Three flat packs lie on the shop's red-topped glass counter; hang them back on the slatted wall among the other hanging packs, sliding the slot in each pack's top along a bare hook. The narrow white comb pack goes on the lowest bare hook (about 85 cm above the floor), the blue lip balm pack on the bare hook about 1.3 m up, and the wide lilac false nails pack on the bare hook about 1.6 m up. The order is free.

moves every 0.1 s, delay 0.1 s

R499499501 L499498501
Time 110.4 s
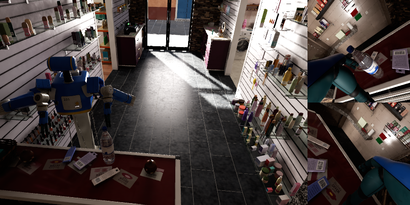C532 R324720509500600500522500402096t515488623i521606624m504606625e238695542 L419722539500600500478500598096t515512623i521394624m504394625e449725619

R508508500500496500500
R521522499500491500500
R530532498500488500500 L499499501
R534535497500487500500
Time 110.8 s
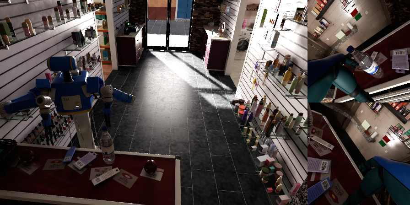C532 R330727508500600500530500405096t515488623i521606624m504606625e240698541 L419722539500600500478500598096t515512623i521394624m504394625e449725619

R534534497500487499500
R533533498499487499500
R532534498499486499500
R532534498500486499500
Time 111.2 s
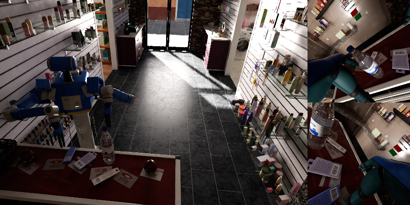C532 R345742507500600500549500413096t515488623i521606624m504606625e249706538 L419722539500600500478500598096t515512623i521394624m504394625e449725619

R532534497500487499500
R532534497500487500500
R532533497499487499500
R532533498499487499500
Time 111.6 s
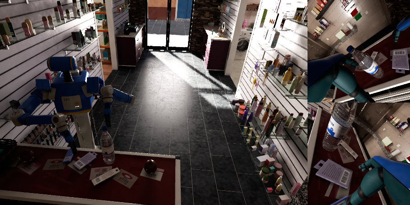C532 R360758505499600501565501424096t515488623i521606624m504606625e259714537 L419722539500600500478500598096t515512623i521394624m504394625e449725619

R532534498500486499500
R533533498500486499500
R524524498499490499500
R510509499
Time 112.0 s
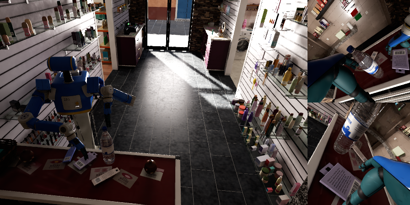C532 R375773504499600500580501440096t515488623i521606624m504606625e274723538 L419722539500600500478500598096t515512623i521394624m504394625e449725619

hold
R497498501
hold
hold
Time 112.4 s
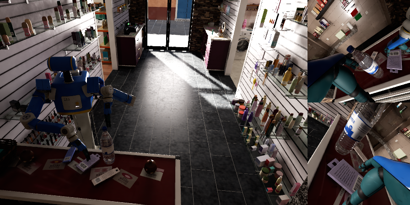C532 R375774504500600500580500440096t515488623i521606624m504606625e274723538 L419722539500600500478500598096t515512623i521394624m504394625e449725618

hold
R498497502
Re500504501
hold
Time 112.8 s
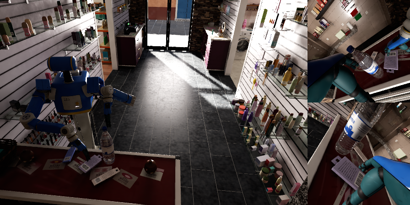C532 R375774504500600500580500440096t515488623i521606624m504606625e274724538 L419722539500600500478500598096t515512623i521394624m504394625e449725619

hold
hold
R510501493
R522505485
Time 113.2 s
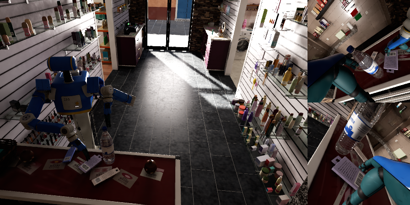C532 R377774503500600500580500440096t515488623i521606624m504606625e276724538 L419722539500600500478500598096t515512623i521394624m504394625e449725619

R528506483
R525505485500499500500
R515502491
hold
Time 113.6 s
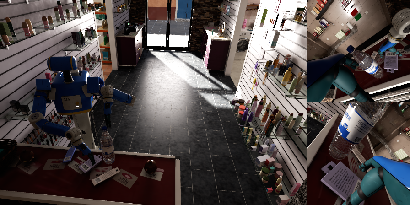C532 R387777497500600501581501441096t515488623i521606624m504606625e288724541 L419722539500600500478500598096t515512623i521394624m504394625e449725619

hold
hold
hold
R499499501
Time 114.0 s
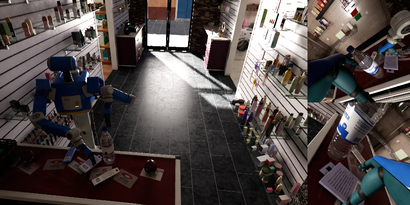C532 R387777496500600500580500441096t515488623i521606624m504606625e290724542 L419722539500600500478500598096t515512623i521394624m504394625e449724618

R500505501500501500500
R499514502
R498518502
R498516501
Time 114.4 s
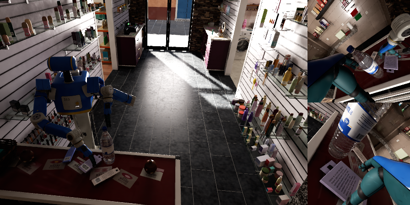C532 R387782496500600500580500440096t515488623i521606624m504606625e290726542 L419722539500600500478500598096t515512623i521394624m504394625e449725618

R499510501
hold
hold
hold
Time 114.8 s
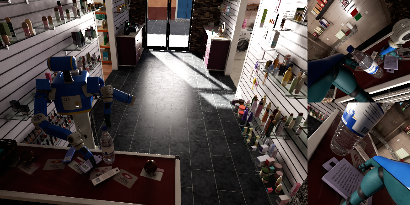C532 R387785496500600500580500440096t515488623i521606624m504606625e291728543 L419722539500600500478500598096t515512623i521394624m504394625e449725618

R498498501
hold
R498500501
R498502501
R498502501
R499502501
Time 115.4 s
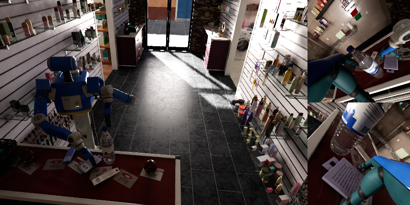C532 R387786496500600500580500440096t515488623i521606624m504606625e291728543 L419722539500600500478500598096t515512623i521394624m504394625e449725618

R499502501
R498503502
R498502502499500500500
R498502501
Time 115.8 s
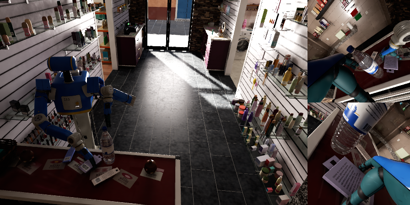C532 R387788497500600500580500440096t515488623i521606624m504606625e291729543 L419722539500600500478500598096t515512623i521394624m504394625e449724618

R498503501
R499498501
hold
R499498500
